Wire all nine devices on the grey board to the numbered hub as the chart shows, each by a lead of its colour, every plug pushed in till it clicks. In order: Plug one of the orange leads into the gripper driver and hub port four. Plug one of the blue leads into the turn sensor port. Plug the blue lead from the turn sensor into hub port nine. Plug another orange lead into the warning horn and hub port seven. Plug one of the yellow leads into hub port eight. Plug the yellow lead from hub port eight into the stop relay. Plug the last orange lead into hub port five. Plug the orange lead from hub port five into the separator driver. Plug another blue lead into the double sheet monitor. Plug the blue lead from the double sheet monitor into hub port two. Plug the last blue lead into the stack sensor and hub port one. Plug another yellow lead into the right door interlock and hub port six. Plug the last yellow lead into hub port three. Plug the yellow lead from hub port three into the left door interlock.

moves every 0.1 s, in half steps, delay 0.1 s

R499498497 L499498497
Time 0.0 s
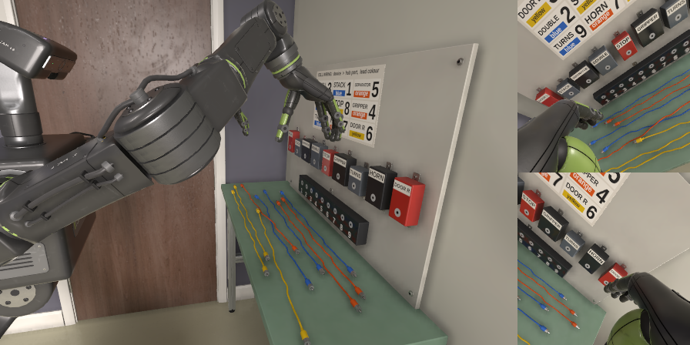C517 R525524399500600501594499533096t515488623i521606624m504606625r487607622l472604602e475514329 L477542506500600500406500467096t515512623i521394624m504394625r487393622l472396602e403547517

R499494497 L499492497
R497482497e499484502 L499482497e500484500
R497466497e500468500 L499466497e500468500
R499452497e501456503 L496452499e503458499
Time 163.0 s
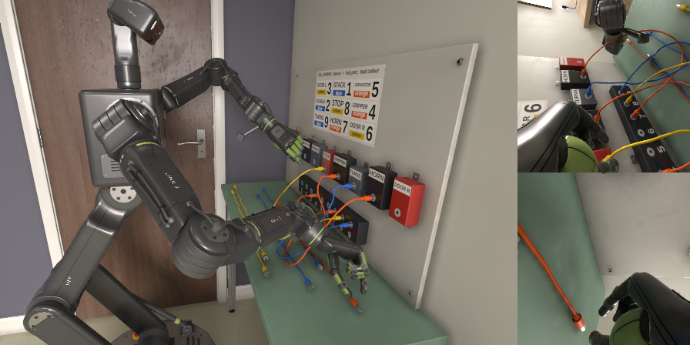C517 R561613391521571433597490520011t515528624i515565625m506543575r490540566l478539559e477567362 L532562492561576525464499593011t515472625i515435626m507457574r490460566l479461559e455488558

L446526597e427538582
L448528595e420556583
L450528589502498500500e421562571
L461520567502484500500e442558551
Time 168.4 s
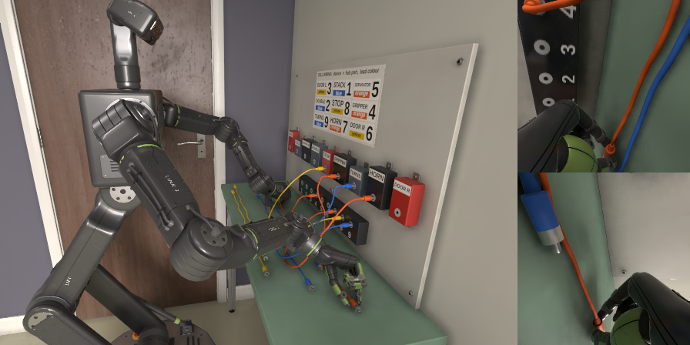C517 R560621392522570433597491522003t512532625i516559626m506543575r490540566l478539559e476570363 L526623540494571571402510482003t513467625i516441626m506457574r490460566l479461560e467545552

Rt504506498i501494498m500500499 Lt503486496i502514495
Rt504511496i502490496m500500497r500500497l501500498 Lm500500497r500500497l501499497
Rt504515495i502486495 Lt503486496m500500497r500500497l501500497
Ri502487495m500500497r500500497l501500497 Lm500500497r500500497
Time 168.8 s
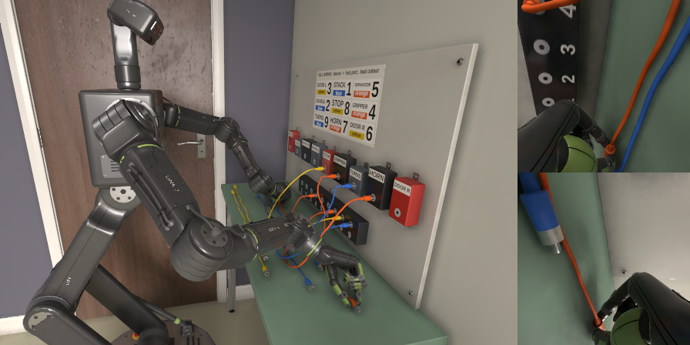C517 R560621392522570433597490522002t512533624i516557626m506543573r490540564l479539558e476570363 L526623540494571571402510482001t513466624i516443626m506456571r490460563l479460556e467545552

Ri502486495m500500497r500500497 Lm500500497r500500497l500500498
Rm500500497l501500498
Rm500500497r500500497l500500498 Lm500500497r500499497l500500498
hold
R498498502m500500497r500501497l500500498 L498498502m500500497r500499498l500499498
R498494502 L498494502
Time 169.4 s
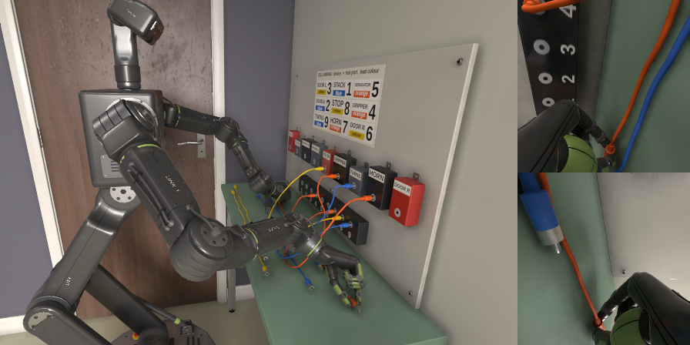C517 R560621392522570433597490522001t512534624i516557626m506544568r490540560l479539554e476570363 L526623540494571571402510482001t513466624i516443626m506456566r490459558l479461553e467545552

R497486503m500500497r500501497l500501498 L498486500t503489497i502511496m500499498r499499499
R493478503t504510497i502491497m500500497 L495478497t502493498i501507497m500499498l500499499
R477466501t503507498i501494498m500501498r500501499l500501499 L480468489t502494498i501506498m500499500r499498500l500499500
R455458498l500501500 L460460485m500500501r500499501l500500501
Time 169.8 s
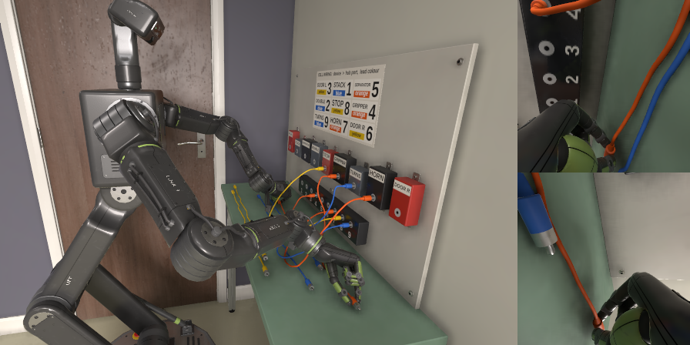C517 R560619392522571433597490522002t513533624i516557626m507544565r490541557l478540552e476570363 L526621539494571571402509482002t514466624i516443626m507455563r490459557l478459552e467544553

R431450495t502508498m500500501r500501501e482474459 L436452476t502493498m500501502
R412448491t501509498i501492498m500500501 L417450469t501491498i501508497
R400452488t501510498i502490497 L407456467500504500500i501510497m500500499r500500499l500500499e492482517
R394460487t501511497i502489496m500501499r499501499 L408466472502510502500t501489497i502511496l500499499e493486515
